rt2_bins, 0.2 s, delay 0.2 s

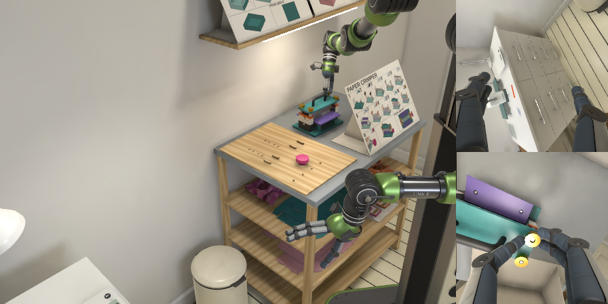R 66 -794 138, -2 -3 -100, -48 -88 4, 20, tips 0 -19 145, 12 17 147, -12 17 147. L 416 190 139, 76 -7 -65, -64 6 -76, 126, tips 0 75 145, 12 -74 147, -12 -74 147. Base. Camera 677 1037 996, -6 -85 -52, -99 10 -6

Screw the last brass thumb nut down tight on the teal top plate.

0 129 127 128 128 129 44 253 128 131 126 128 126 126 128 126 127 128 128 128 128 128 128 0 128 128 128 128 128 128 128 128 128 128 128 128
